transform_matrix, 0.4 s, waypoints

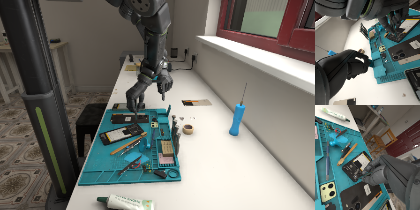R 283 -224 827, 0 2 -100, -91 -42 -1, 2, tips 12 32 105, 20 47 105, 5 47 105, -8 35 52, -18 33 47. L 421 -119 842, -6 0 -100, -13 99 1, 0, tips 28 -65 79, 24 -89 104, 5 -33 54, -8 -32 49, -18 -31 46. Base. Camera 189 -866 1180, 25 86 -45, 96 -26 2
right matrix: 0.421 -0.907 -0.003 0.283 -0.907 -0.421 0.022 -0.224 -0.022 -0.006 -1.000 0.827; gripper: 0.002; thumb: 0.012 0.032 0.105; index: 0.020 0.047 0.105; middle: 0.005 0.047 0.105; ring: -0.008 0.035 0.052; little: -0.018 0.033 0.047
left matrix: -0.990 -0.126 -0.056 0.421 -0.126 0.992 0.003 -0.119 0.056 0.010 -0.998 0.842; gripper: 0.000; thumb: 0.028 -0.065 0.079; index: 0.024 -0.089 0.104; middle: 0.005 -0.033 0.054; ring: -0.008 -0.032 0.049; little: -0.018 -0.031 0.046
base: 0.000 0.000 0.000

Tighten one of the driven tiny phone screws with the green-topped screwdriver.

right matrix: -0.034 -0.999 0.005 0.282 -0.999 0.035 0.023 -0.226 -0.024 -0.005 -1.000 0.827; gripper: 0.000; thumb: 0.012 0.036 0.104; index: 0.020 0.045 0.105; middle: 0.005 0.046 0.105
left matrix: -0.990 -0.126 -0.057 0.421 -0.126 0.992 0.002 -0.120 0.056 0.009 -0.998 0.842; index: 0.024 -0.092 0.102
